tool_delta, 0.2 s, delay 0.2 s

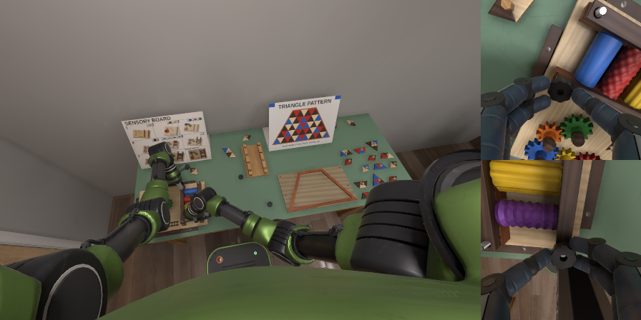R -199 941 198, 2 100 0, 94 -2 35, 19, tips 0 -18 144, 12 18 145, -12 19 146. L -316 931 371, 0 100 1, 49 1 -87, 22, tips 0 20 145, 12 -20 147, -12 -18 146. Base. Camera 1024, 0 88 48, 100 0 0

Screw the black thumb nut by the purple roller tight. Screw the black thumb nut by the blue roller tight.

R498500490501500529487t500499500i500501500m500501500 L501501495500499407505t500502501i500497500m500497500 B500500500
